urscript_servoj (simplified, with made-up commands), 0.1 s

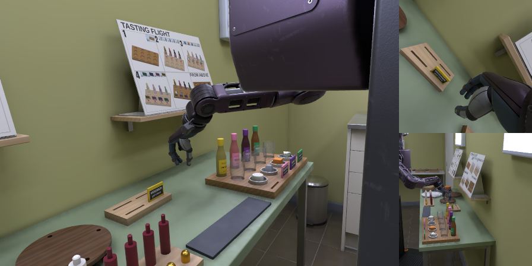R joints 58 31 -84 106 24 -71 51, 502 -32 972, 9 -18 -98, 90 44 1, 23, tips 13 22 105, 20 57 106, 5 57 105, -8 34 56, -18 33 50. Torso joints 813. Base. Camera -141 263 1178, 86 -47 -18, -49 -87 -4
servoj([1.0041, 0.5364, -1.4622, 1.8448, 0.4190, -1.2456, 0.8976])
rq_move(184)
set_thumb([0.013, 0.022, 0.105])
set_index([0.020, 0.057, 0.106])
set_middle([0.005, 0.057, 0.105])
set_ring([-0.008, 0.034, 0.056])
set_little([-0.018, 0.033, 0.050])
set_torso([0.813])
set_base([0.000, 0.000, 0.0000])

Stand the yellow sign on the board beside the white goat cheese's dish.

servoj([1.0203, 0.3080, -1.5152, 1.6855, 0.3388, -1.3562, 0.9083])
rq_move(182)
set_middle([0.005, 0.056, 0.105])
set_little([-0.018, 0.033, 0.049])
set_torso([0.814])
set_base([0.000, 0.000, -0.0001])
